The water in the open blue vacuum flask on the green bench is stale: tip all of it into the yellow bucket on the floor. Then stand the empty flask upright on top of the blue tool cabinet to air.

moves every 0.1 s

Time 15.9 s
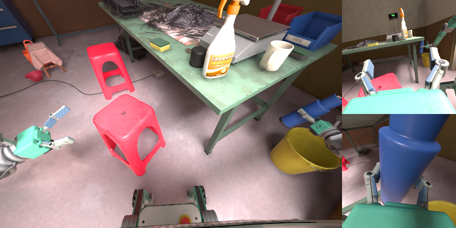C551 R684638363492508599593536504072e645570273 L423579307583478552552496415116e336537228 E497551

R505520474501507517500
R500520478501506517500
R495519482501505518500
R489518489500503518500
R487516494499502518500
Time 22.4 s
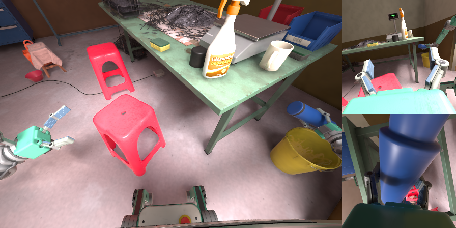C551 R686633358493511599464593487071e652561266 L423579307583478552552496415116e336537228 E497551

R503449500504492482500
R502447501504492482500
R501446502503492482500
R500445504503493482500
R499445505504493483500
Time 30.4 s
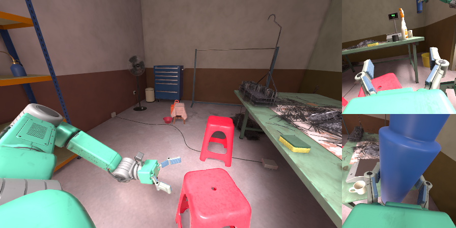C522 R717476186555521581583501444071e623518131 L504589335594478473472496404116e388546346 E545522

hold
hold
hold
hold
hold
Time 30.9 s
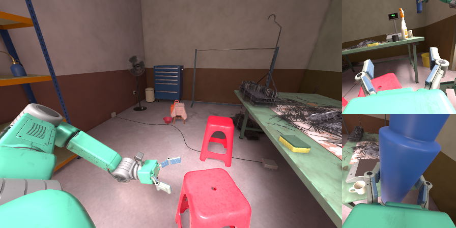C522 R717476186555521581583501444071e623518131 L504589335594478473472496404116e388546346 E545522

hold
hold
hold
hold
hold
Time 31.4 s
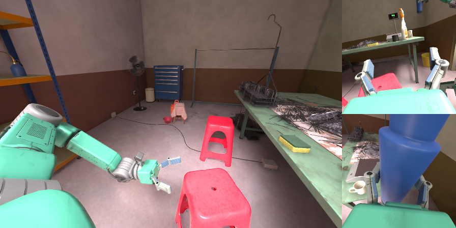C522 R717476186555521581583501444071e623518131 L504589335594478473472496404116e388546346 E545522

hold
hold
hold
hold
hold
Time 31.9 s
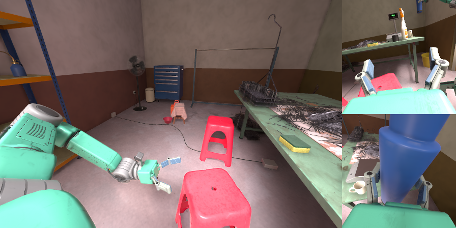C522 R717476186555521581583501444071e623518131 L504589335594478473472496404116e388546346 E545522

B500503500
B499512500
B498525499
B496539497
B495550496
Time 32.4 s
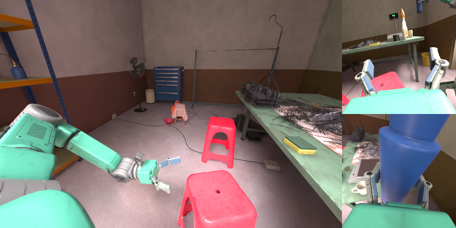C522 R716477186554521581583502444071e620518132 L503589336594478473472497404116e386547348 E545522

B495559495
B495563495
B494565495
B494564495
R500500497500500500500 B494560495
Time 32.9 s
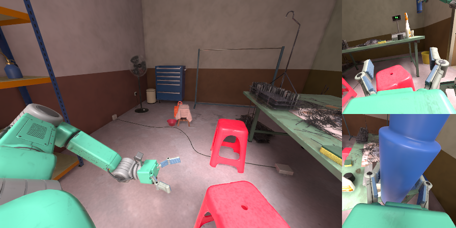C522 R716475186555521581583500444071e622518131 L504589335594478473472496404116e388547346 E545522

B495554496
B496545497
B497534497
B498521498
B499510499
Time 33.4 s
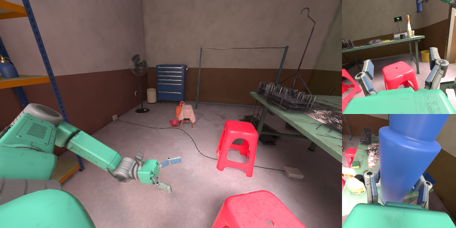C522 R717475186555522581583500444071e624518129 L505589334594478473472496404116e390546345 E545522

B501509499
B502519497
B504534495
B505547494
B506557492
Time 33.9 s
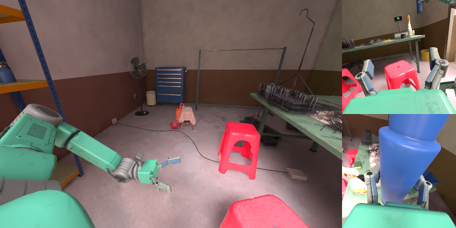C522 R716478186554521581583501444071e621518133 L503588336594479473472497404116e386547348 E545522

B507562491
B508564490
B508563491
B508560491
B507554492
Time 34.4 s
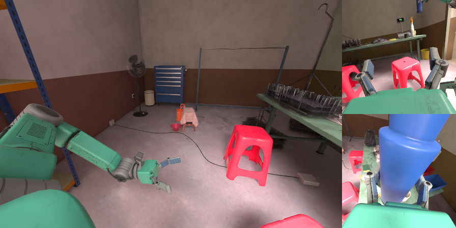C522 R716475186555521581583500444071e623518130 L504589335594478473472496404116e388546346 E545522

B505546493
B504535495
B503523497
hold
B502505500
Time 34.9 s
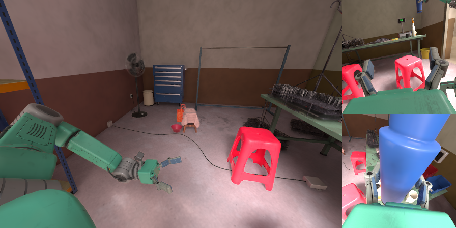C522 R717475185555522581583500444071e624518129 L505589334594478473472496404116e390546345 E545522

B505507501
B510515502
B514523503
B518530504
R493492505 B522535504
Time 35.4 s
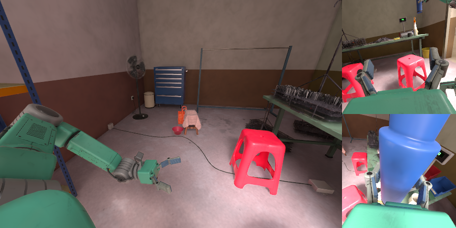C522 R716477186554521581583501444071e621518132 L503589335594478473472497404116e387547347 E545522

B525539505
B528543506
B531547507
B534551507
B536555508
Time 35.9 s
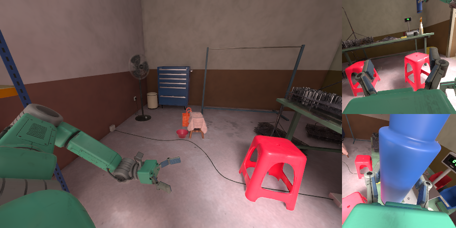C522 R716476186554521581583500444071e622518131 L503589335594478473472496404116e387547347 E545522

B538559509
B539561509
B540562508
B540563509
B540563509
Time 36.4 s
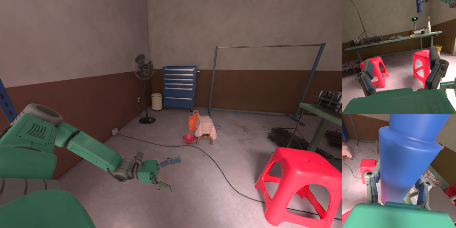C522 R716476186555521581583500444071e622518131 L504589335594478473472496404116e388546347 E545522

B540562509
B540561508
B539560508
B536557508
B534553508
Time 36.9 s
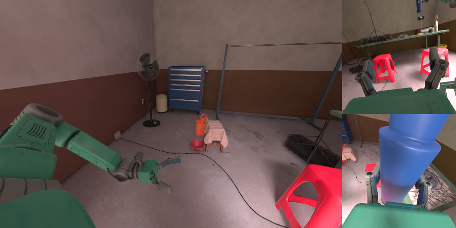C522 R717476186554522581583500444071e623518130 L504589335594478473472496404116e388546346 E545522

B532550508
B530546507
B527541506
B523536505
B519530504
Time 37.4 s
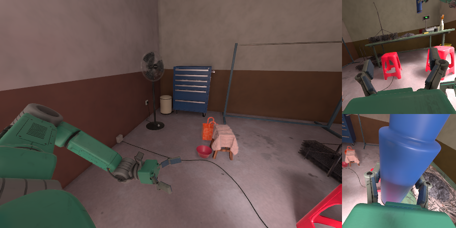C522 R717476186555522581583500444071e623518130 L504589334594478473472496404116e388546346 E545522

B516524503
B512518502
B508512502
B504506501
B503503502
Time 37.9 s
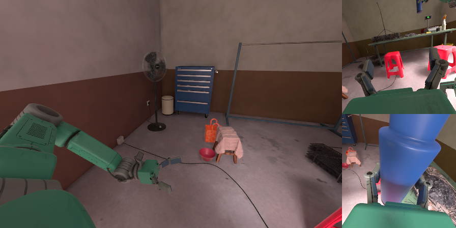C522 R717475186555521581583500444071e623518130 L504589334594478473472496404116e389546345 E545522

B506504504
B512507509
B518512513
B524516517
B529519520
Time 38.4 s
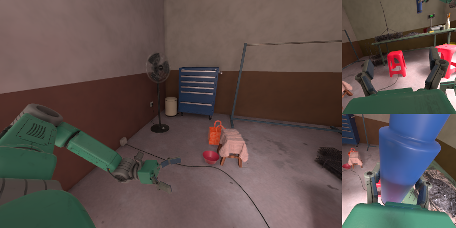C522 R717477186554521581583501444071e622518132 L504589335594478473472497404116e387547347 E545522

B534521524
B539524527
B543527530
B547530533
B551533537
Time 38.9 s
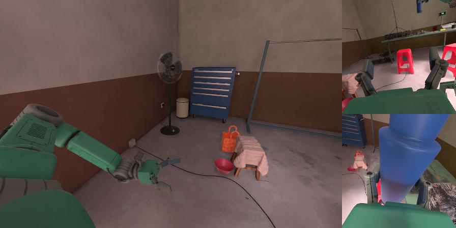C522 R716476186554521581583501444071e622518132 L504589335594478473472497404116e388547347 E545522

B554536539
B556538541
B558539542
B560540544
B562541545
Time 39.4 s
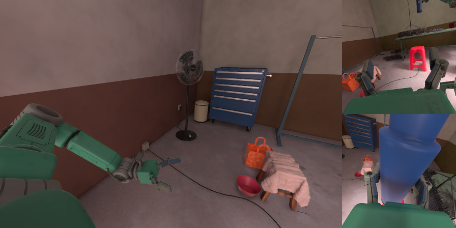C522 R716476186554521581583500444071e622518131 L504589335594478473472497404116e388546347 E545522

B563542546
B564542546
B564542546
B562541545
B561541545
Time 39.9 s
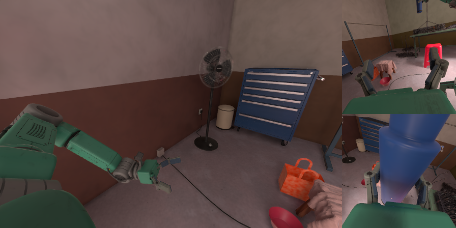C522 R716476186554522581583500444071e622518131 L504589335594478473472496404116e388546346 E545522

B560540543
B558539542
B556537540
B553534538
B549532535
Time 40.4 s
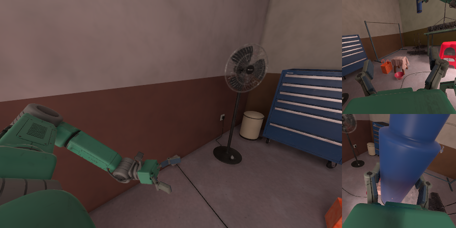C522 R716476186555522581583500444071e622518130 L504589335594478473472496404116e388546346 E545522

B545529533
B541527530
B537524526
B531520522
B526516519
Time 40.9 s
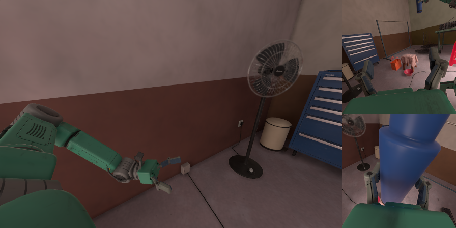C522 R717476186555522581583500444071e623518130 L504589334594478473472496404116e388546346 E545522

B521513516
B516510512
B510507507
B505503503
hold
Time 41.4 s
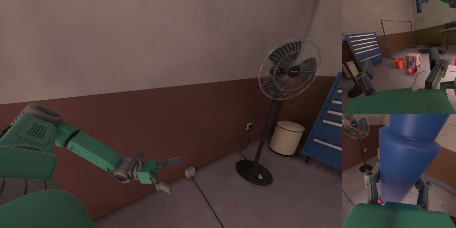C522 R717476186555521581583500444071e623518130 L504589334594478473472496404116e388546346 E545522

hold
hold
hold
hold
hold
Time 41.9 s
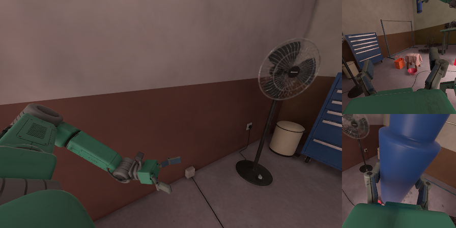C522 R717476186555521581583501444071e623518131 L504589335594478473472496404116e388546346 E545522

hold
hold
E493500
E473499
E443498
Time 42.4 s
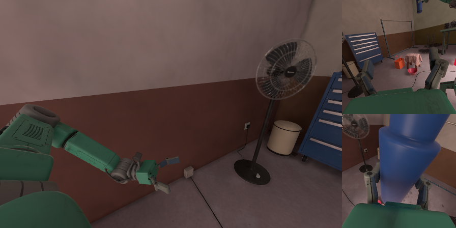C522 R718476192552521583584500447071e625518134 L501589335595478476475496403116e385546343 E543522

E411498
E381497
E359497
E344496
E339496
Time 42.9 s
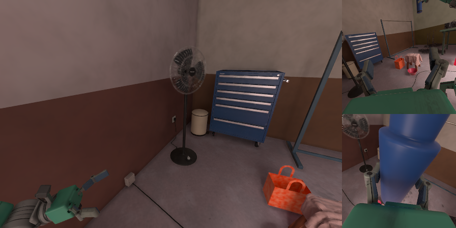C521 R699476321496521598600500504071e656518222 L440589316592478534534496406116e339547257 E509521

E343496
E357497
E380497
E410498
E445499
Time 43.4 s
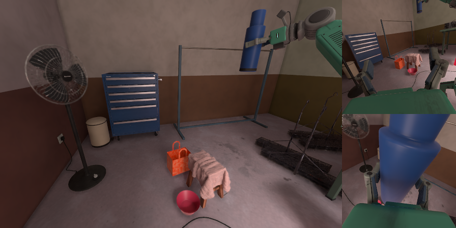C520 R587477430433521571573500569071e621518326 L396590255546478586588496452116e359547144 E467520

hold
hold
hold
hold
hold
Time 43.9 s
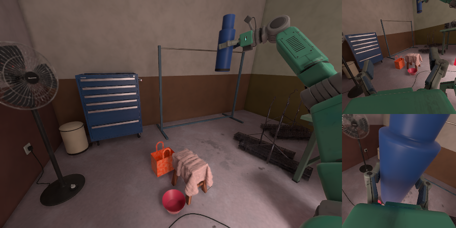C520 R568477437426521564566500575071e611519337 L394590244538478590592496460116e368547131 E462520

hold
hold
hold
hold
B503499502
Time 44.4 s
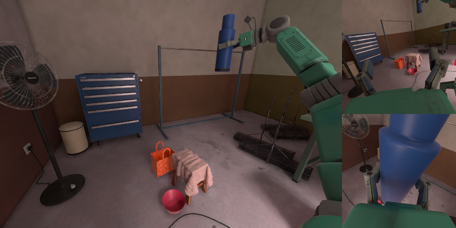C520 R567477437426521564566500575071e611519337 L394590244538478590592496460116e368547131 E462520

B508497504
B514495507
B520494509
B526492513
B531491515
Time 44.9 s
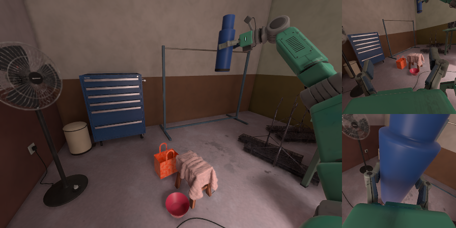C520 R568477437426521564566500575071e610519337 L394590245538478590592497460116e368547131 E462520

B536489518
B542488520
B547486523
B551485525
B555484528
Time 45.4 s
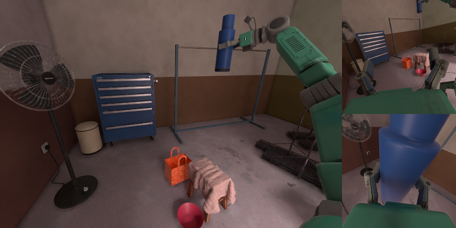C520 R567477437426522564566500575071e611518337 L394590245538478590592496460116e368547131 E462520

B559483530
B563482531
B565481532
B568481533
B570480535
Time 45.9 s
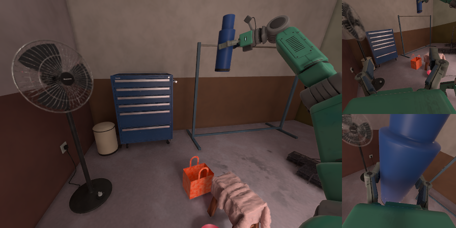C520 R567477437426521564566501575071e610519337 L394589244538478590592497460116e368547131 E462520

B572480536
B573479536
B574479536
B574479536
B574479537
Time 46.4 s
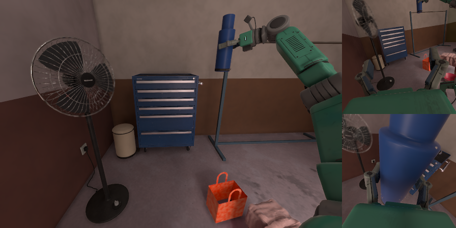C520 R567477437426521564566501575071e610518337 L393589244538478590592497460116e368547131 E462520

B573479536
B572480535
B570481534
B567481533
B564481532
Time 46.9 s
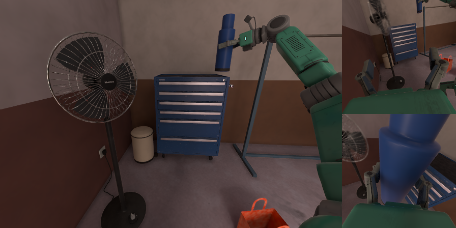C520 R567477437426522564566501576071e610518337 L393590244538478590592496460116e368547130 E462520

B562482531
B558483529
B554484527
B550486525
B546487523
